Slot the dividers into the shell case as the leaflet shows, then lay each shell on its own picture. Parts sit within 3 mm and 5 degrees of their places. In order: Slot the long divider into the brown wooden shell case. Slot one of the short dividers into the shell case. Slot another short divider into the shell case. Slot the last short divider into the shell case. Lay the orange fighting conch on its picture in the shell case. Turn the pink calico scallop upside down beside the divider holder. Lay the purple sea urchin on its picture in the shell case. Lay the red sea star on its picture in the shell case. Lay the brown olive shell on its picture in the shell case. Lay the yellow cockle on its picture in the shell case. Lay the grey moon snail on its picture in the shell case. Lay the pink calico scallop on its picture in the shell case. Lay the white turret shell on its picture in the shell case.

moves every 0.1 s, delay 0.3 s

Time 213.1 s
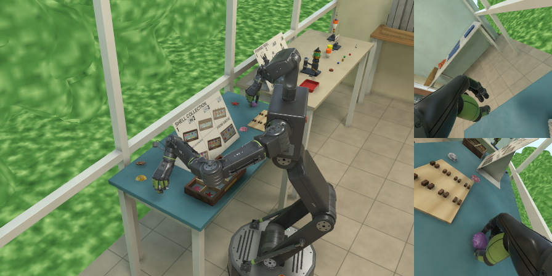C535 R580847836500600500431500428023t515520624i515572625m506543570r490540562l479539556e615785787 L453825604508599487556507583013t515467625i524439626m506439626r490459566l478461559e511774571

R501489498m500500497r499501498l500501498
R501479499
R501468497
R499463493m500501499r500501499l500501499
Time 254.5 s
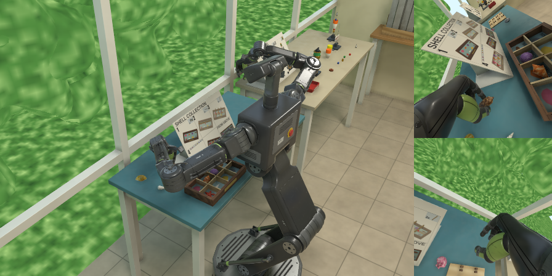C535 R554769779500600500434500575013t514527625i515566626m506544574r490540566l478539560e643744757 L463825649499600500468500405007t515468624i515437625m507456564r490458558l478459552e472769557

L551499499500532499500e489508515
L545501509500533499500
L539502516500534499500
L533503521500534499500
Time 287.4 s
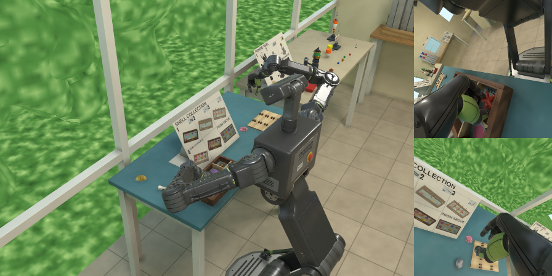C535 R567769734500600500434500575013t514527625i515566626m506544574r490540566l478539560e656744712 L507845621493598521406500467011t515472624i515434626m507457573r490460565l479461559e475776536

Lm500500497r500500497l501499498
Lm500500497r500500497l500500498
hold
Lm500500497r500499498l500500498
L500499498
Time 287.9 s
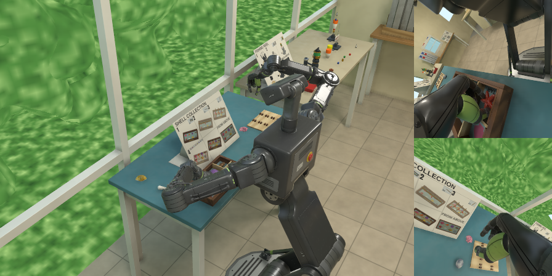C535 R567769734500600500434500575013t514527625i515566626m506544574r490540566l478539560e656744712 L506845621493598521406500467011t515471625i515434626m507456568r490460560l479460555e475776536

L500498498
L502498499t501493499i501509498m500499499r500498499l500499499
L503499500499501500500t501495499i501507498m500499501r500499500l500499500
L502500500m500500502r500500501l500500501
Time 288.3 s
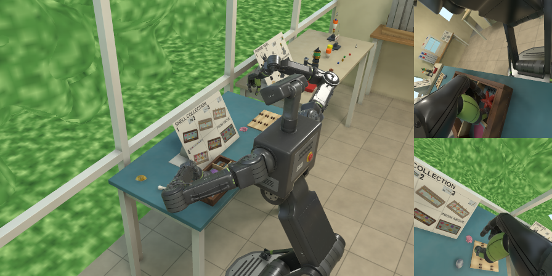C535 R567769734500600500434500575013t514527625i515566626m506544574r490540566l478539560e656744712 L506845621492598520406499467011t515471625i515434626m507456565r490459558l479460553e475776536

L501502499r500500502l500501502
L501503498i500506499m500500502r500500502
L500499499
L500499499
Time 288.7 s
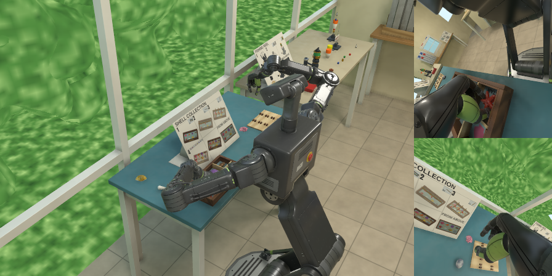C535 R567769734500600500434500575013t514527625i515566626m506544574r490540566l478539560e656744712 L507845621492598519405499468012t515472625i515435626m507456566r490458558l478459553e475776537

hold
hold
hold
hold
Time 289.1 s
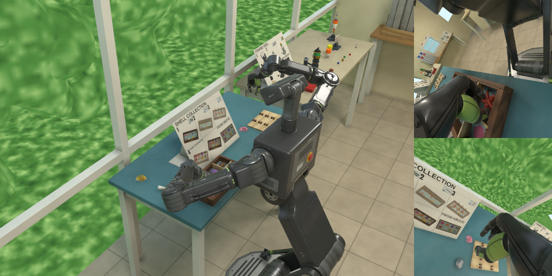C535 R567769734500600500434500575013t514527625i515566626m506544574r490540566l478539560e656744712 L507845621493598519405499468012t515472625i515435626m507456567r490458560l478460554e475776537

hold
L501499498
L501498498
L501498499
L501498499501500501500
L501500499
L501502499
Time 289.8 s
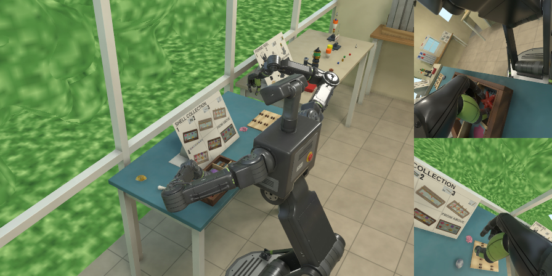C535 R567769734500600500434500575013t514527625i515566626m506544574r490540566l478539560e656744712 L507844621493598519405499468012t515472625i515435626m507456567r490458560l478460554e475776537

L501503499
L500499499
hold
Lt500493498m499500501l501500501
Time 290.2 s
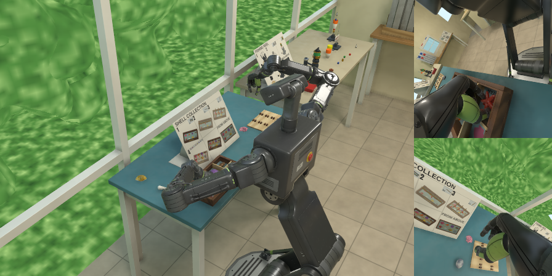C535 R567769734500600500434500575013t514527625i515566626m506544574r490540566l478539560e656744712 L507845621492598520405499468012t515472625i515435626m507456567r490458560l478460554e475776536

hold
hold
hold
Lt500495499i501505499
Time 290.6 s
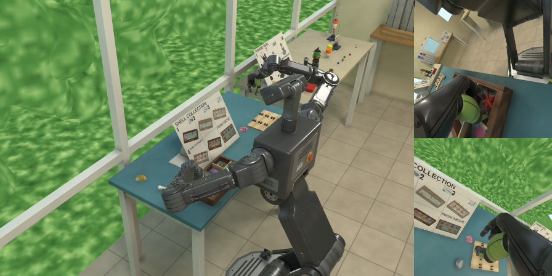C535 R567769734500600500434500575013t514527625i515566626m506544574r490540566l478539560e656744712 L507845621492598520405499468012t515472625i515435626m506456568r490458560l479460555e475776536

L501498499t500498500i500502500
Lt500501500i500499500
L500498499t500503500i499497500
L500497499t500504500
L500495499i500498500
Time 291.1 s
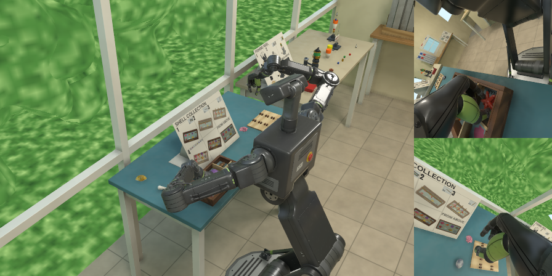C535 R567769734500600500434500575013t514527625i515566626m506544574r490540566l478539560e656744712 L507844621492598520405499468012t515473625i515434626m506456568r490458560l479460555e475776536

L500491499t501500500i500498500m500500501r500501501l500500501
L499485499t500499500i500499499m500501503r500500502l500500502
L495475501500496500500t500498500i500500499m500501504r500500502l500501503
L487469504499490499500r500500502
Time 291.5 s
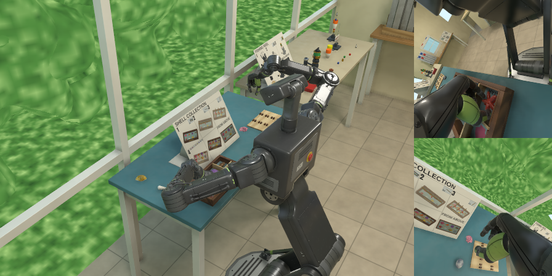C535 R567769734500600500434500575013t514527625i515566626m506544574r490540566l478539560e656744712 L507843621492598520405499468017t515476625i515432626m506456568r490458560l479460555e475775536

L474476509498481499500i500501500m500500502r500500502l500500502
L462489514497473499500m500500502l500500502
L456496517498469498500r500500502e499495500
L454498517498468498500e498495504
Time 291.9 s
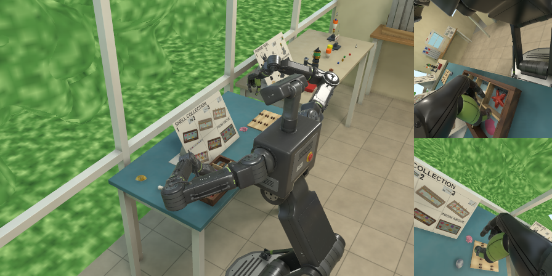C535 R567769734500600500434500575013t514527625i515566626m506544574r490540566l478539560e656744712 L503832623490598518409499458015t515474625i515431625m506457572r490459563l479461558e475771534

L454499517498467498500m500499501e497494507
L455499517499467498500r500501501
L455499517499468498500
L454499517499468497500
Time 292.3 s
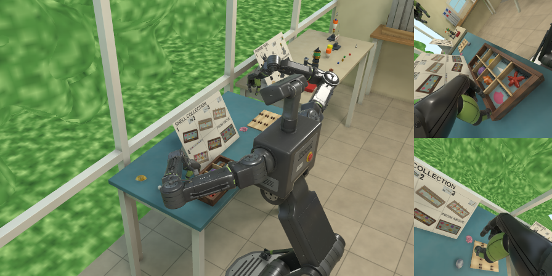C535 R567769734500600500434500575013t514527625i515566626m506544574r490540566l478539560e656744712 L483831630487599509439499421015t515474625i515432626m506457573r490459565l478461560e475769535

L453499517500467497500
L453499516500467498500
L454499516500467498500
L454499517501467498500e496497525
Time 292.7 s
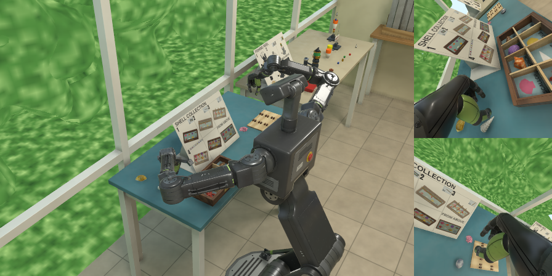C535 R567769734500600500434500575013t514527625i515566626m506544574r490540566l478539560e656744712 L463830637490600501484500401015t515474625i515432626m506456574r490460566l478461560e473768540

L454499517501468498500
L454499516501468499500
L455500516502468499500
L458501514502470499500
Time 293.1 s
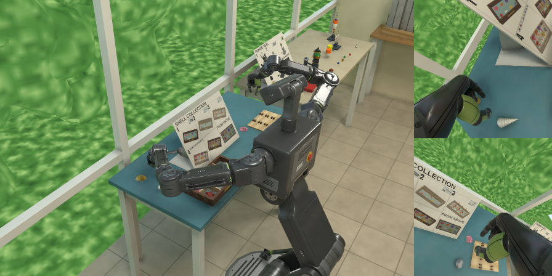C535 R567769734500600500434500575013t514527625i515566626m506544574r490540566l478539560e656744712 L442830645495600498533500406015t515474625i515432626m506456574r490460566l478461560e471768549

L468506510501477500500
L479510507501484500500
L489510503501492500500
L497508500500497501500
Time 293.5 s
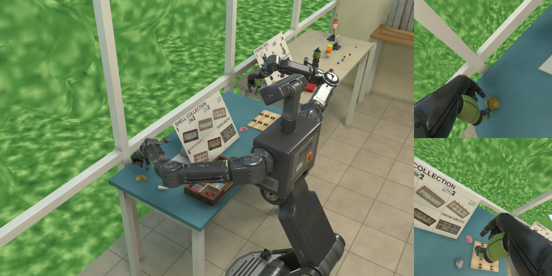C535 R567769734500600500434500575013t514527625i515566626m506544574r490540566l478539560e656744712 L424831652500600500571500430015t515474625i515432626m506456574r490460566l478461560e471769564

hold
hold
L500499499
hold
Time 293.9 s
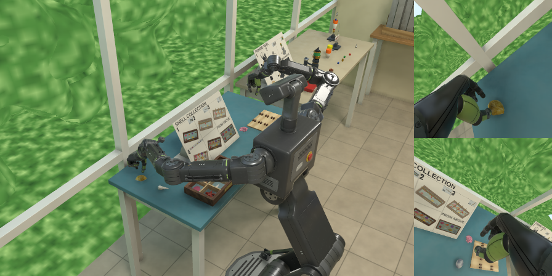C535 R567769734500600500434500575013t514527625i515566626m506544574r490540566l478539560e656744712 L419835653500600500579500438015t515474625i515432626m506456574r490460566l478461560e472771570

Lt500505500i500495500
L500502499t500514500i500487500
L500504499t500513500
L501507499
L501510498500501500500
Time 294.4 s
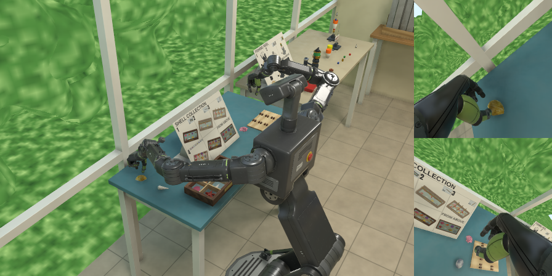C535 R567769734500600500434500575013t514527625i515566626m506544574r490540566l478539560e656744712 L419835653499600500579501438019t515476625i515430626m506456574r490460566l478461560e472771571

L500513498
L500514499
L501513499e502505506
L501512499e502503505
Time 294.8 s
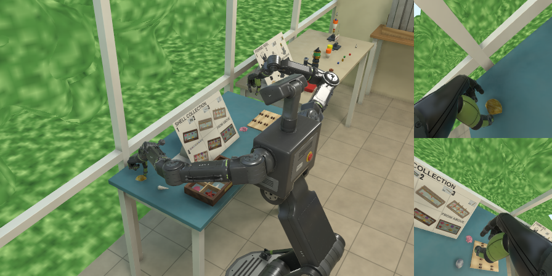C535 R567769734500600500434500575013t514527625i515566626m506544574r490540566l478539560e656744712 L419839653499600500578500438035t515488625i515419626m506456574r490460566l478461560e473773571

L500509499
L500507499
L500504499
L501503499500501500500
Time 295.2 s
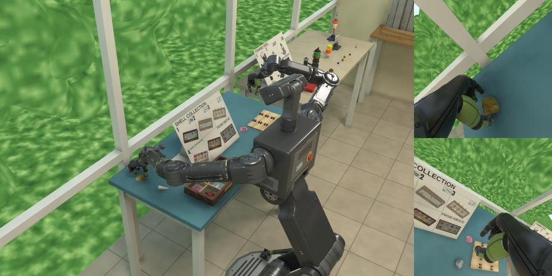C535 R567769734500600500434500575013t514527625i515566626m506544574r490540566l478539560e656744712 L419845653499600500578500438035t515488625i515419626m506456574r490460566l478461560e474776573

L501502499
hold
L501501498
hold
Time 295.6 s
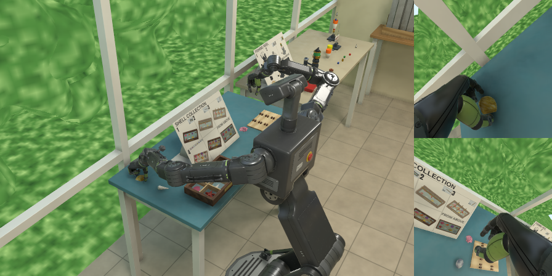C535 R567769734500600500434500575013t514527625i515566626m506544574r490540566l478539560e656744712 L419847653499600500578500437035t515488625i515419625m506456574r490460566l478461560e474777574

hold
Lt500494500i500505500
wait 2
Lt500495500i500505500
Lt500495500i500506500
hold
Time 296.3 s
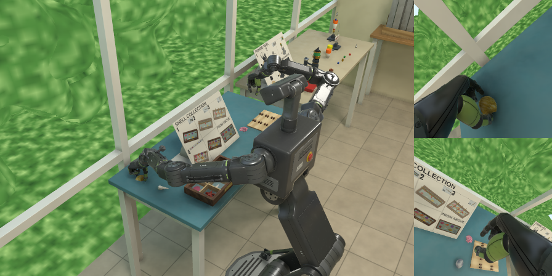C535 R567769734500600500434500575013t514527625i515566626m506544574r490540566l478539560e656744712 L419847653499600500578501437031t515485625i515422626m506456574r490460566l478461560e474777574

L501500498t500495500i500506500
Lt500495500i500506500
Lt500495500i500506500
L500501498t501496499i501505499
Lt501493498i502509498m500500497r500500497l501500498
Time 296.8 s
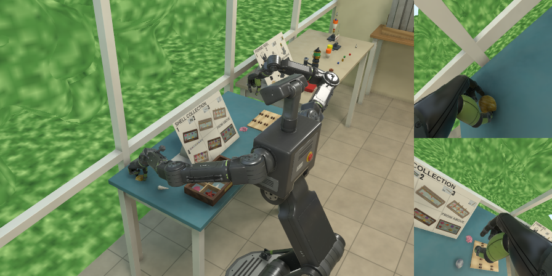C535 R567769734500600500434500575013t514527625i515566626m506544574r490540566l478539560e656744712 L419847653499600500578501437024t515480625i515426626m506456574r490460566l478461560e474777574

L501500498
Lt500491498i501509498m500500497l501500497
Lm500500497r500500497l501500497
Lm500500497
L500500498
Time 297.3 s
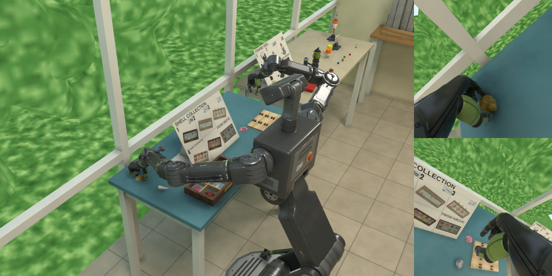C535 R567769734500600500434500575013t514527625i515566626m506544574r490540566l478539560e656744712 L419847653499600500578501437022t515479624i515428625m506456572r490460564l479461558e474777574

Lm500500497r499500497l500500498
hold
hold
L501492499t501492499m500499498r500499499l500499499
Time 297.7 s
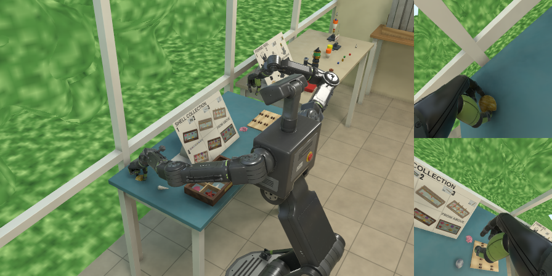C535 R567769734500600500434500575013t514527625i515566626m506544574r490540566l478539560e656744712 L419847653499600500578501437021t515479624i515428625m506456568r491460561l480461555e474777574

L501481499
L501468499t501493499i501508499l500499499
L504463497501499500500t500494499i500506499m500500501r500499500l500499500
L519467493500497500500m500501502r500499501l500500501
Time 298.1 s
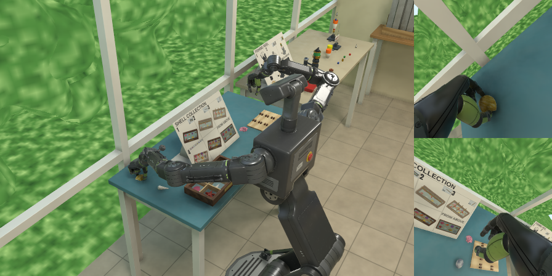C535 R567769734500600500434500575013t514527625i515566626m506544574r490540566l478539560e656744712 L419845653499600499578500437022t515479624i515428625m506456566r490459559l479460553e474777574

L536475489500495500500
L548484487500493499500m500501502r500500501e496488477
L554492486500491499500
L557494485500491499500r500500501
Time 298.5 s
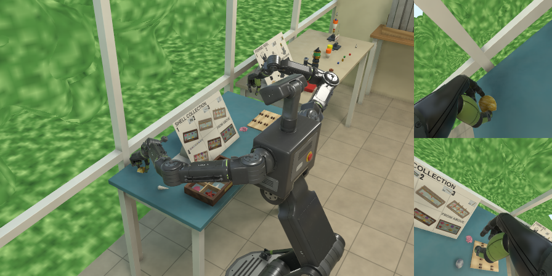C535 R567769734500600500434500575013t514527625i515566626m506544574r490540566l478539560e656744712 L425832652499600500580501439022t515479624i514428625m506456566r490458559l478459553e472770567

L557495485499492499500t500493499i501507499
L556495485499492499500t500492499i501508499m500499499r500500499
L556495485499491499500t501491499i502509499m500499498l500499499e500500502
L557495486499491499500r500499498e500500510
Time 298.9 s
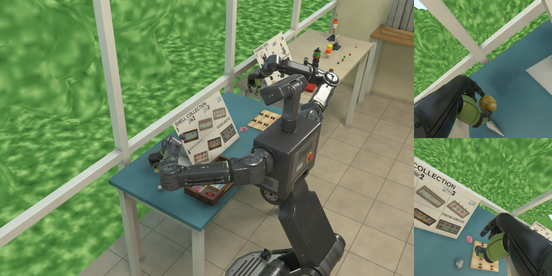C535 R567769734500600500434500575013t514527625i515566626m506544574r490540566l478539560e656744712 L448828646499600501587501450022t515479624i514428625m506457568r490459560l478460554e471767557

L557495488500491500500m500500498e501504517
L558497490500490500500l501500499e502508526
L558497493499488499500e504511536
L558499496499487499500e507506548
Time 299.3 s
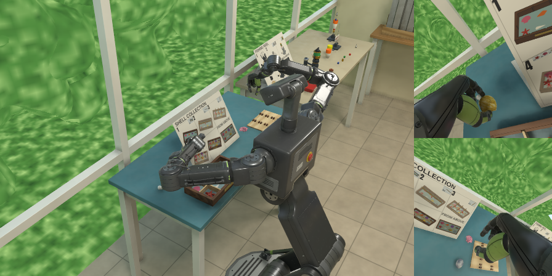C535 R567769734500600500434500575013t514527625i515566626m506544574r490540566l478539560e656744712 L473826640499600501592501462022t515479625i515428626m506456566r490458558l478459553e471768557

L558501501499486499500e511491561
L557504508499484499500e519483572
L554507515499482500500e528483575
L550511521499481500500e536490570
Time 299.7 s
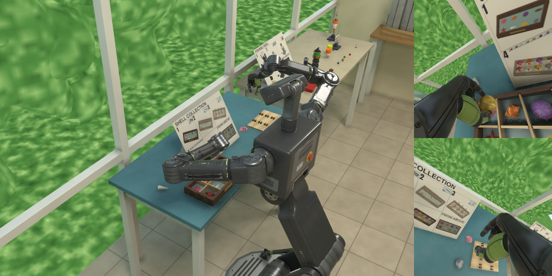C535 R567769734500600500434500575013t514527625i515566626m506544574r490540566l478539560e656744712 L498825638500600501598501479022t515479625i515428626m506456565r490458558l479459552e473771572

L543513522500481500500e538503556
L532514517500486499500e530516535
L520514510500491499500e520521518
L509511504e511516508
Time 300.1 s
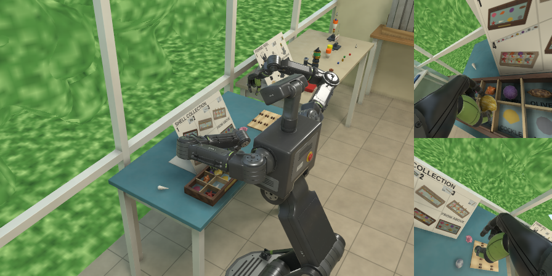C535 R567769734500600500434500575013t514527625i515566626m506544574r490540566l478539560e656744712 L521829646499600501600501507022t515479625i515428626m506456565r490458558l479459552e484765602

L503507501t500493499i500508499
L501504499t500495499i500506499m500500501l500500501
Lm500500502r500501501
Lr500501502l500501502
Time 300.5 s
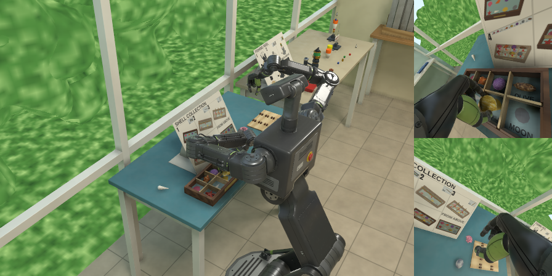C535 R567769734500600500434500575013t514527625i515566626m506544574r490540566l478539560e656744712 L528835650500600500598500518022t515479625i515428626m506456565r490458558l479459552e494772612

L500499499500499500500t501494499m500500502
hold
hold
L500503499501502500500
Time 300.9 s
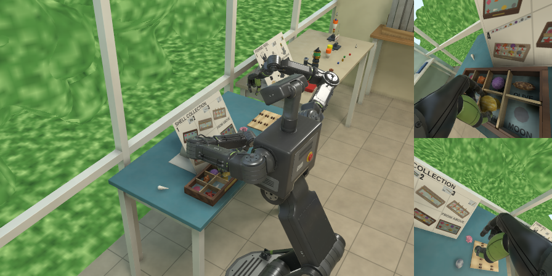C535 R567769734500600500434500575013t514527625i515566626m506544574r490540566l478539560e656744712 L528836650500600501598500518022t515479625i515428626m506456567r490459559l479460554e494773612

L500507499500504500500e500509497
L500511499500503500500e501515496
L500513499e502516496
L500512498e503515497
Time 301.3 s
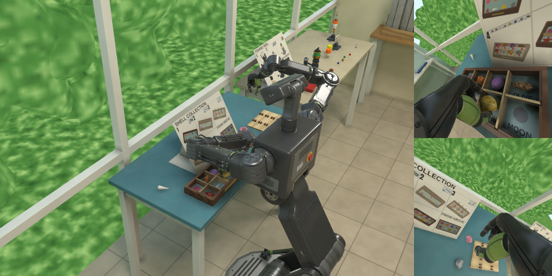C535 R567769734500600500434500575013t514527625i515566626m506544574r490540566l478539560e656744712 L528837650500600501599500517022t516479625i515428626m506456567r490459560l479460554e494773612

L500509499e502511498
L500507499
L501505499
L500503499
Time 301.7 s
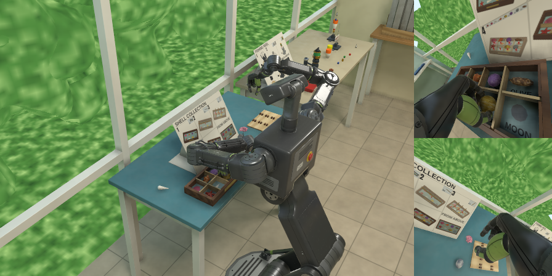C535 R567769734500600500434500575013t514527625i515566626m506544574r490540566l478539560e656744712 L528842650500600501599500515022t516479625i515428626m506456567r490459560l479460554e494780610

Lt499494499
L499500499
hold
L500500499
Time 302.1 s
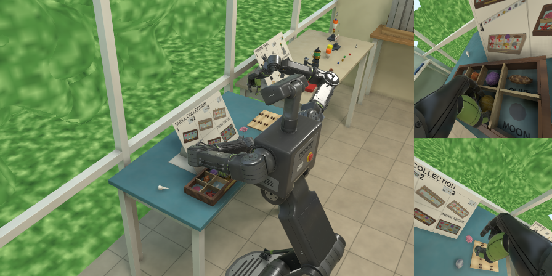C535 R567769734500600500434500575013t514527625i515566626m506544574r490540566l478539560e656744712 L528844650500600501599500515022t516479625i515429626m506456567r490459560l479460554e495782610

Lt500492499i501506499
Lt500491499i501507499m500500499
L500499499t501490498i502508498r499499499l500499499
L499498499m500500498r499499498
L499498499500498500500t501491498i501508498l500499498
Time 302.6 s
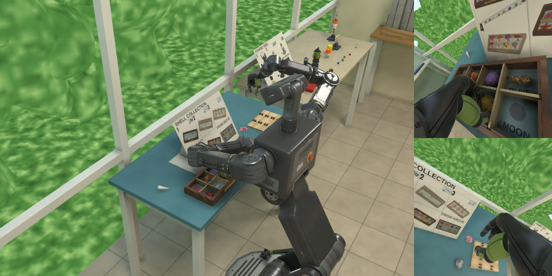C535 R567769734500600500434500575013t514527625i515566626m506544574r490540566l478539560e656744712 L528845650500600501599500515022t515479625i515429626m506456567r490459560l479460554e495782610

L499498499500496500500m500500498
L499498499500495500500e502497503
L500499499500495499500t501493499i501505499e502497503
L500500499500496499500t500494499m500500502r500500501l501501501
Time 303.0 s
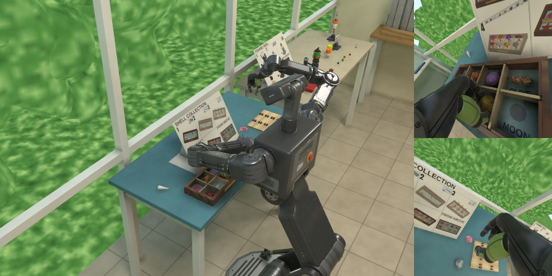C535 R567769734500600500434500575013t514527625i515566626m506544574r490540566l478539560e656744712 L528844650499600501598501518022t515479624i515429625m506456566r490458558l478459553e495782610

L500502498r500501501l501501502
L500502498500500500500m500500503r500501502
L500502499
hold
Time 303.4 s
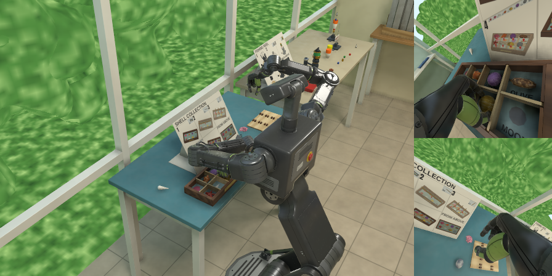C535 R567769734500600500434500575013t514527625i515566626m506544574r490540566l478539560e656744712 L528844650500600500597500524022t515479624i515428625m506456566r490458558l478459553e495782611

L500499499
Lt501493499
hold
hold
hold
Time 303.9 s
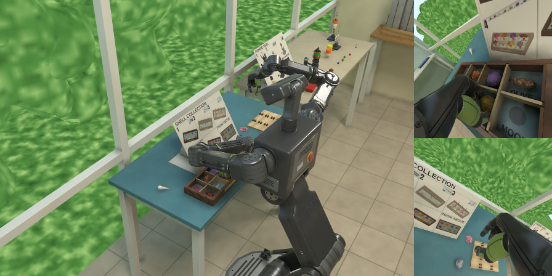C535 R567769734500600500434500575013t514527625i515566626m506544574r490540566l478539560e656744712 L528845650500600500597500524022t515479624i515428625m506456568r490459560l479460554e496782611

hold
R503506499500504500500t501497500i500503500 Lt501495499i501505499
R505516501500508500500t501487500i500513500 Lt500498500i500502500
R509529503500513500500 Lt500501500i500499500
R512540505500518500500 L500499499t500503500i500497500
R514547505501521500500 Lt500504500i500495500
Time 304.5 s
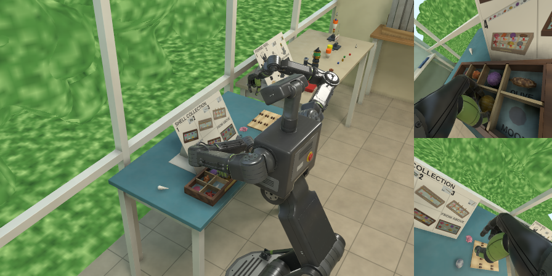C535 R567770734500600500436500577014t515527625i515567626m506544574r490540566l478539560e656744712 L528845650500600500597500524022t515479624i515428625m506456568r490459560l479460554e496782611

R515550506501523500500 L500498499
R515551506500524500500
R515552506500524499500 L500498499t500504500i500496500
R515552506501524499500e493506505 L500497499t501504500e501500501
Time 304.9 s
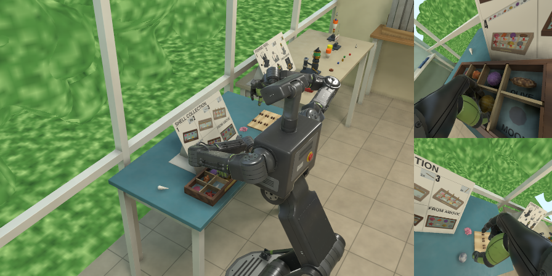C535 R572787737500600500457500590032t515514625i515579626m506544574r490540566l478539560e659751711 L528845650500600500597500524024t514481624i515427625m506456568r490459560l479460554e496782611

R515551506501523500500e490507506 L500495500t501505500i500496500e500494503
R514549505500521500500e487505507 L500489500i501495500e500488505
R512544504500519500500e485504508 L499481499t502504500i500495500e498482505
R509535503500513500500e487506506 L494471495t501501500e493472502
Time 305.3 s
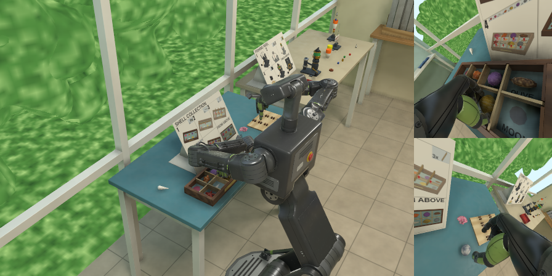C535 R579810740500600500492500600033t515514625i515579626m506544574r490540566l478539560e657754713 L528844650500600500597500524026t514482624i515426625m506456568r490459560l479460554e495782610

R505524501501507500500 L487462491500501500500t500498500i500501500m500500503r500500502l500500502e487461497
R502514499501504500500 L475461484500502500500m500501504r500502503l500501504e481446488
R501507498 L463465477499502500500m500500505r500501505e477432476
R500502498 L456467473499503500500r500501503e476439463
